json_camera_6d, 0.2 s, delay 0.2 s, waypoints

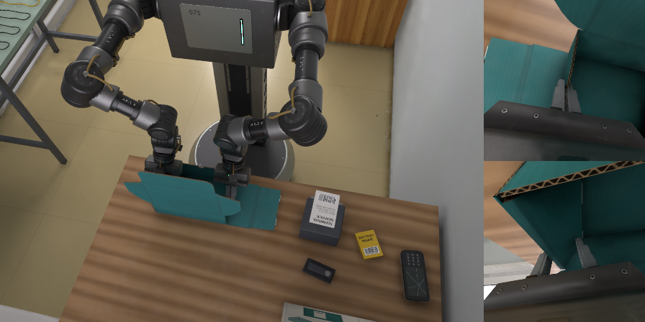R -260 102 1342, -13 86 49, 98 19 -8, 44. L -37 128 1343, -7 87 48, -98 -16 15, 3. Base. Camera 1239, -5 -52 -85
{"right": {"position": [-0.260, 0.102, 1.342], "rotation": [0.158, -0.472, 0.867, 0.979, 0.188, -0.076], "gripper": 0.044}, "left": {"position": [-0.037, 0.128, 1.343], "rotation": [-0.203, 0.463, -0.863, -0.977, -0.156, 0.146], "gripper": 0.003}, "base": [0.000, 0.000, 0.000]}

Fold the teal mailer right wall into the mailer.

{"right": {"position": [-0.267, 0.104, 1.344], "rotation": [0.117, -0.482, 0.868, 0.973, 0.231, -0.003], "gripper": 0.043}, "left": {"position": [-0.038, 0.129, 1.344], "rotation": [-0.202, 0.468, -0.860, -0.977, -0.155, 0.145], "gripper": 0.000}, "base": [0.000, 0.000, 0.000]}
